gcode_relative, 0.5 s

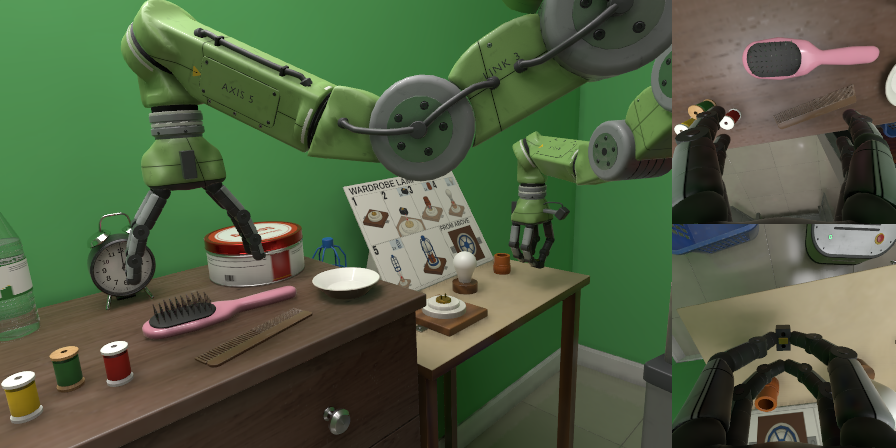R 468 -352 71, 1 -1 -100, -6 100 -1, 10, tips 18 -13 146, 18 13 146, -18 5 145, -18 -5 145. L 308 432 268, 0 0 -100, 0 -100 0, 126, tips 18 74 147, 18 -74 147, -18 -74 147, -18 74 147. Base. Camera -263 511 419, 88 -43 -22, -45 -89 -7

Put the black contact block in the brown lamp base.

T1 G91 G1 X-9.3 Y132.1 Z35.1 A-0.2 B0.0 C45.7 S0.0
T2 G91 G1 X-0.1 Y0.8 Z-0.3
